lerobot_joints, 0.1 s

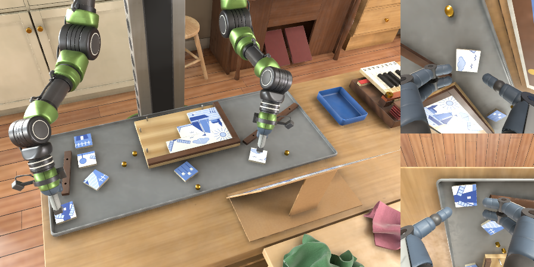R joints 30 33 56 26 -57 137, 652 -500 831, -1 0 -100, -100 -9 1, 50, tips 0 -34 131, 12 33 132, -12 33 132. L joints -3 19 77 23 -63 143, 641 156 832, 0 1 -100, 82 -58 -1, 50, tips 0 34 131, 12 -33 132, -12 -33 132. Torso joints 657. Base. Camera 1275 -333 1704, -63 26 -73, 35 94 4
{"right_j1.pos": 29.7, "right_j2.pos": 32.8, "right_j3.pos": 55.6, "right_j4.pos": 25.8, "right_j5.pos": -57.0, "right_j6.pos": 137.2, "right_grip.pos": 40, "right_thumb_x.pos": 0.0, "right_thumb_y.pos": -34.1, "right_thumb_z.pos": 130.9, "right_index_x.pos": 11.5, "right_index_y.pos": 33.0, "right_index_z.pos": 132.1, "right_middle_x.pos": -11.5, "right_middle_y.pos": 33.0, "right_middle_z.pos": 132.1, "left_j1.pos": -2.7, "left_j2.pos": 19.0, "left_j3.pos": 77.4, "left_j4.pos": 22.6, "left_j5.pos": -63.2, "left_j6.pos": 143.1, "left_grip.pos": 40, "left_thumb_x.pos": 0.0, "left_thumb_y.pos": 34.5, "left_thumb_z.pos": 131.0, "left_index_x.pos": 11.5, "left_index_y.pos": -33.0, "left_index_z.pos": 132.4, "left_middle_x.pos": -11.5, "left_middle_y.pos": -33.0, "left_middle_z.pos": 132.4, "t1.pos": 657.1, "forward.pos": 0.0, "left.pos": 0.0, "turn_left.pos": 0.0}

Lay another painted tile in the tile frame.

{"right_j1.pos": 29.6, "right_j2.pos": 33.2, "right_j3.pos": 53.3, "right_j4.pos": 26.3, "right_j5.pos": -55.3, "right_j6.pos": 136.3, "right_grip.pos": 39, "right_thumb_x.pos": 0.0, "right_thumb_y.pos": -34.1, "right_thumb_z.pos": 131.0, "right_index_x.pos": 11.5, "right_index_y.pos": 32.3, "right_index_z.pos": 132.0, "right_middle_x.pos": -11.5, "right_middle_y.pos": 32.3, "right_middle_z.pos": 132.0, "left_j1.pos": -2.8, "left_j2.pos": 19.0, "left_j3.pos": 77.2, "left_j4.pos": 22.6, "left_j5.pos": -63.0, "left_j6.pos": 143.1, "left_grip.pos": 40, "left_thumb_x.pos": 0.0, "left_thumb_y.pos": 34.3, "left_thumb_z.pos": 131.0, "left_index_x.pos": 11.5, "left_index_y.pos": -33.1, "left_index_z.pos": 133.1, "left_middle_x.pos": -11.5, "left_middle_y.pos": -33.1, "left_middle_z.pos": 132.3, "t1.pos": 657.2, "forward.pos": -0.1, "left.pos": 0.1, "turn_left.pos": 0.0}
